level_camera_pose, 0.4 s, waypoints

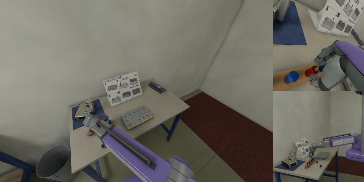R -292 764 491, 0 100 0, 27 0 96, 33, tips 15 23 122, 23 72 123, 6 72 123, -9 31 79, -18 32 71. Base. Head -16 39. Camera 840, 0 63 77, 100 0 0
R427691373500600500527500596033t500500500i500500500m500500500r500500500l500500500 B500500500 E500500

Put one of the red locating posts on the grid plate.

R427696373500600500527500596033r500499499l501500501
